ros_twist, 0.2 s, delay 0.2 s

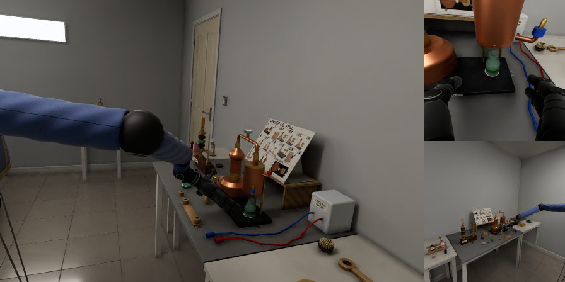R 1042 -75 100, 83 -13 -55, -13 -99 3, 136, tips 0 -80 177, 15 78 179, -15 78 178. Base. Camera 522 -1131 656, 36 90 -23, 93 -35 7

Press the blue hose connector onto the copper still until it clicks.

twist: {linear: {x: -0.082, y: -0.069, z: 0.022}, angular: {x: 0.03, y: 0.61, z: 0.17}}
gripper: {position: 0.109}
thumb: {thumb_x: 0.000, thumb_y: 0.022, thumb_z: 0.003}
index: {index_x: 0.000, index_y: -0.043, index_z: 0.002}
middle: {middle_x: 0.000, middle_y: -0.047, middle_z: 0.002}
cmd_vel: {linear: {x: 0.000, y: 0.000}, angular: {z: 0.00}}
